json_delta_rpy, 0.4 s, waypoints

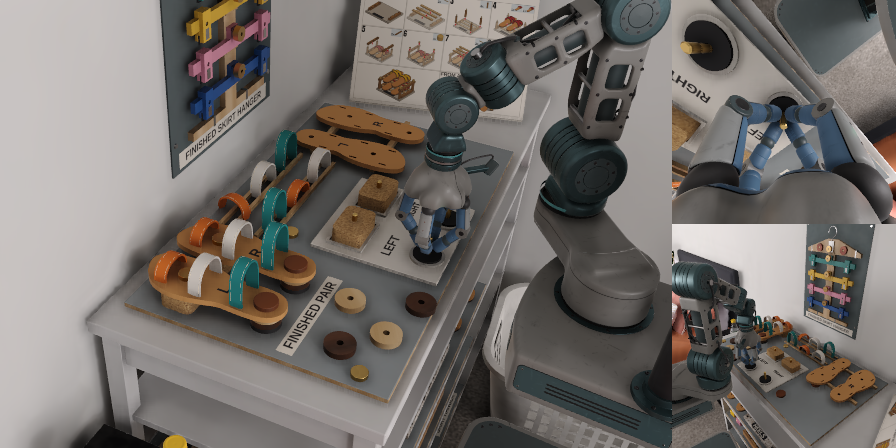R 359 12 54, 0 0 -100, -8 100 0, 13, tips 0 -18 154, 15 0 155, 0 15 155, -16 0 155. Base. Camera 37 1078 876, 34 -73 -59, -88 -47 6

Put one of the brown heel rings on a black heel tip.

{"arm": {"position": {"x": -0.1, "y": 0.0, "z": -0.3}, "rotation": {"roll": -0.1, "pitch": 0.2, "yaw": 0.4}, "grip": 0.18, "thumb": {"thumb_x": 0.0, "thumb_y": -7.7, "thumb_z": 2.5}, "index": {"index_x": 7.9, "index_y": 0.0, "index_z": 1.5}, "middle": {"middle_x": 0.0, "middle_y": 7.9, "middle_z": 1.5}, "ring": {"ring_x": -8.9, "ring_y": 0.0, "ring_z": 2.0}}, "base": {"forward": 0.2, "left": 0.0, "turn_left": 0.1}}
